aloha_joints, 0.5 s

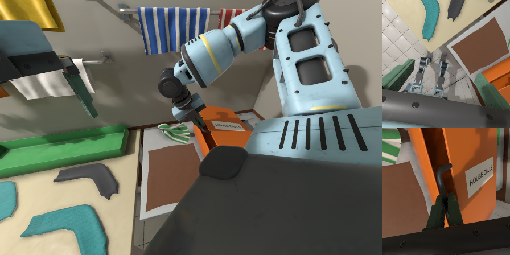R joints -3 134 19 116 112 -87 80, 380 -422 972, -32 -38 -87, -56 -67 50, 8. L joints 151 0 -85 74 -59 103 -101, 428 -60 1177, 0 0 -100, 0 -100 0, 110. Torso joints 386. Base. Head -54 40. Camera 171 -69 1299, 45 -62 -64, -81 -58 0
[2.643, 0.007, -1.480, 1.293, -1.030, 1.799, -1.763, 1.00, -0.058, 2.337, 0.327, 2.028, 1.947, -1.519, 1.388, 0.07, 0.386, 0.000, 0.000, 0.000, -0.948, 0.700]

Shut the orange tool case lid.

[2.644, 0.006, -1.479, 1.291, -1.030, 1.800, -1.764, 1.00, -0.216, 2.330, 0.406, 2.006, 1.886, -1.517, 1.443, 0.05, 0.386, 0.000, 0.000, 0.000, -0.948, 0.700]
